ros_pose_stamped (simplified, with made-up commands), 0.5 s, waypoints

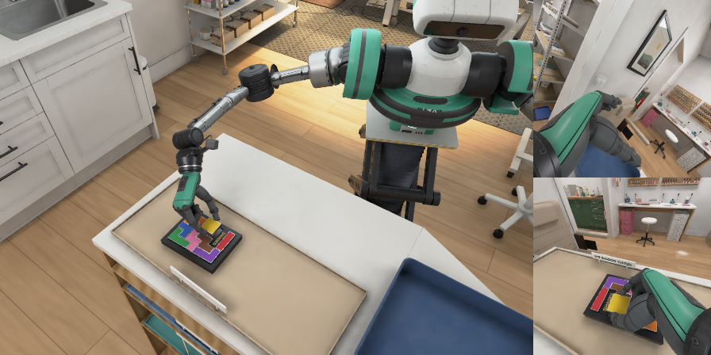R 512 -537 52, 23 56 -80, 93 -37 1, 21, tips 15 20 125, 15 70 126, 6 43 66, -10 41 60, -21 41 54. L 517 129 429, 69 -67 -27, -72 -68 -14, 96, tips 15 12 123, 21 -106 124, 4 -106 125, -13 -107 122, -28 -104 102. Base. Camera 1081 -293 836, -69 -12 -71, -17 99 0
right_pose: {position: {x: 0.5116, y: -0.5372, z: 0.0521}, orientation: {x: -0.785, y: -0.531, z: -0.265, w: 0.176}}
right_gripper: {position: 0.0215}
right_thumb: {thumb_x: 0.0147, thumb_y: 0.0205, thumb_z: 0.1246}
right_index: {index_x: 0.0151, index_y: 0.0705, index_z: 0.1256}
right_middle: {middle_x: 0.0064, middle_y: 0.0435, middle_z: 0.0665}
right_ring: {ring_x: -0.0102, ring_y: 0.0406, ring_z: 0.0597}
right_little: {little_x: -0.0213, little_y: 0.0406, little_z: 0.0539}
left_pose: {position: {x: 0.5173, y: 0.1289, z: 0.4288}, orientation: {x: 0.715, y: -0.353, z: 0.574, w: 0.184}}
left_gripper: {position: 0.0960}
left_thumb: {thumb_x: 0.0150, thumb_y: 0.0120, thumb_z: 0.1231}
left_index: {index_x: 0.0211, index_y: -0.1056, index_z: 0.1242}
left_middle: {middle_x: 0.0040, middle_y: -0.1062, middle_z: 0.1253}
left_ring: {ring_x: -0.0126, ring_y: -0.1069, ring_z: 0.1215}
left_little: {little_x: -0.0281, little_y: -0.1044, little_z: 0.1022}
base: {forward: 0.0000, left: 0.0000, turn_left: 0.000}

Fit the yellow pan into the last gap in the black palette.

right_pose: {position: {x: 0.5111, y: -0.5368, z: 0.0493}, orientation: {x: -0.787, y: -0.529, z: -0.264, w: 0.179}}
right_gripper: {position: 0.0065}
right_thumb: {thumb_x: 0.0150, thumb_y: 0.0273, thumb_z: 0.1236}
right_index: {index_x: 0.0159, index_y: 0.0631, index_z: 0.1245}
right_middle: {middle_x: 0.0063, middle_y: 0.0435, middle_z: 0.0664}
right_ring: {ring_x: -0.0104, ring_y: 0.0409, ring_z: 0.0595}
right_little: {little_x: -0.0208, little_y: 0.0405, little_z: 0.0537}
base: {forward: -0.0003, left: -0.0001, turn_left: 0.000}
